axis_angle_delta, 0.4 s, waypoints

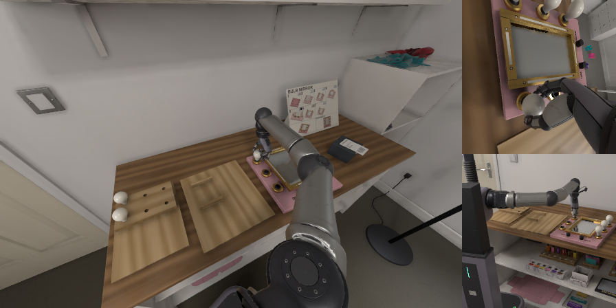R 454 -519 85, 43 19 -88, -86 -23 -46, 39, tips 9 14 104, 22 65 106, 5 66 106, -9 36 47. Base. Head -40 43. Camera 114 -57 600, 56 -47 -68, -64 -76 0

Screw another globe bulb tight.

position: -0.2 0.0 0.6; rotation: 0.06 0.07 1.00 3.3; gripper: 4.2; thumb: -0.3 -0.2 0.0; index: 0.0 0.3 0.0; middle: 0.0 0.1 -0.1; ring: 0.0 0.0 0.0
base: 0.0 0.0 0.0
